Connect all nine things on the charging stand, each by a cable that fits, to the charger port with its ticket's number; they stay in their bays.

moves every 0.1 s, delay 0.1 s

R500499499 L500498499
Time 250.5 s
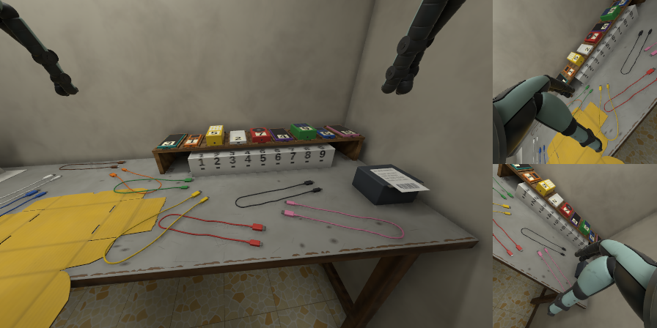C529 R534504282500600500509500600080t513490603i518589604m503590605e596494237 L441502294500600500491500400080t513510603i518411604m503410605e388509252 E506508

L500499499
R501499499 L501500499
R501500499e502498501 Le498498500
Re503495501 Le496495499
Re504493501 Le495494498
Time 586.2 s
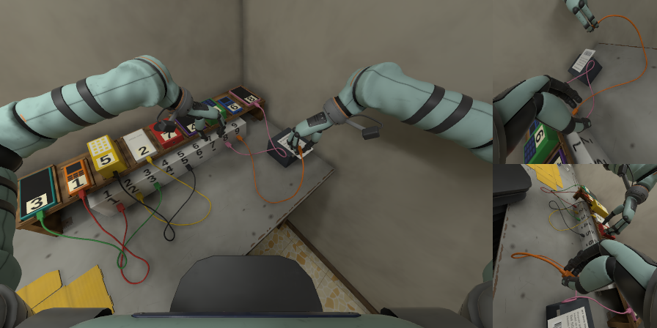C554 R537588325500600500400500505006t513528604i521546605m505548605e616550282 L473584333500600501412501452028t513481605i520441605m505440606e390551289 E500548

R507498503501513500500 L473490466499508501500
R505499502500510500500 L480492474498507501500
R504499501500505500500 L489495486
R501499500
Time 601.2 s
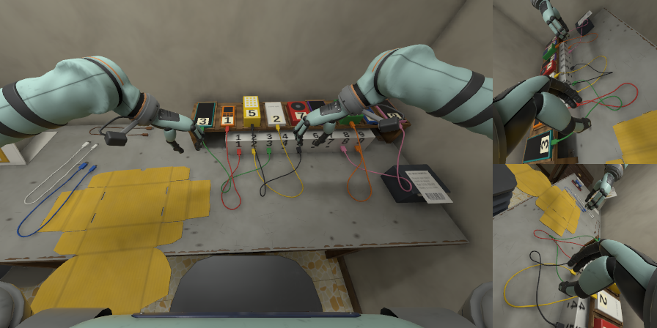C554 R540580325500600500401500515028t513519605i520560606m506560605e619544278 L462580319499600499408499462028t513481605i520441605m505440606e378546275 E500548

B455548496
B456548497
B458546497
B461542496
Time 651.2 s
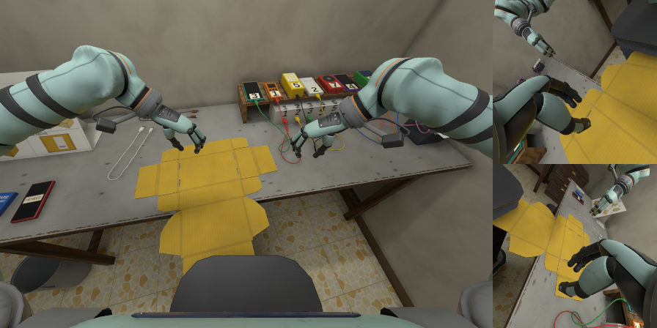C554 R537580315500600499401500516028t513519605i520559606m505560605e625552277 L461580319500600500400500503028t513481604i520440605m506440605e385549280 E500548

B489568492
B490566492
B490563493
B490561494
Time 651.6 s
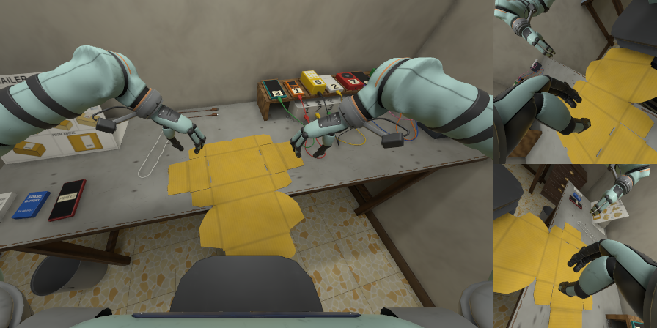C554 R537580315500600500401500516028t513519605i520559606m505560605e625552278 L462580320500600500400500503028t513481604i520440605m506440605e385549280 E500548

B491557494
B492552494
B492548495
B493542496
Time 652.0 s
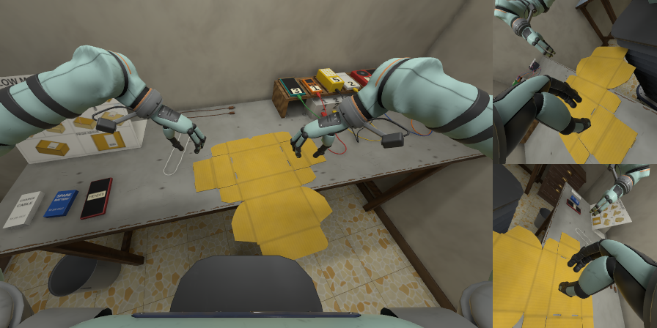C554 R538580315500600500401500516028t513519605i520559606m505560605e624552277 L462580320500600500400500503028t513481604i520440605m506440605e385549280 E500548

B494537496
B495531496
B496524497
B497518498
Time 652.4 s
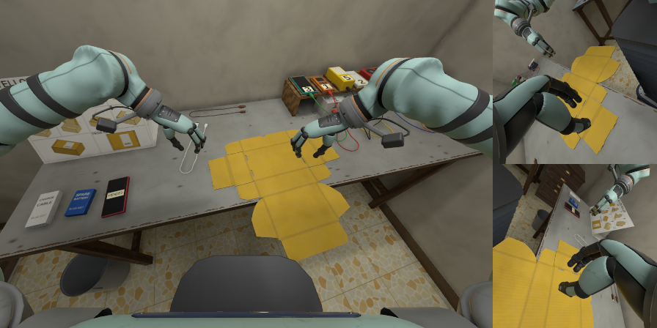C554 R538580315500600500401501516028t513519605i520559606m505560605e623552277 L462580320500600500400500503028t513481604i520440605m506440605e384549280 E500548

B498512499
hold
B505505500
B516511499
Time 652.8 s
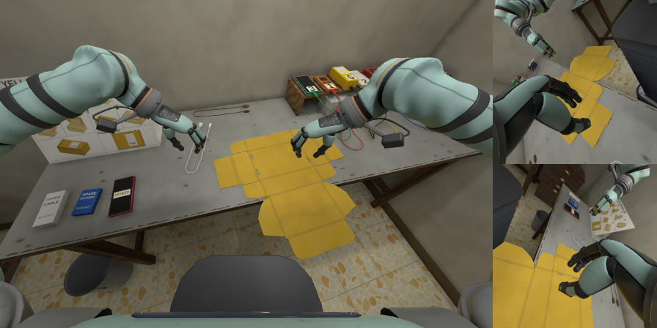C554 R537580316500600500401500516028t513519605i520559606m505560605e621552277 L462580320500600500400500503028t513481604i520440605m506440605e381549281 E500548

B527519498
B535527498
B542532498
B546535498
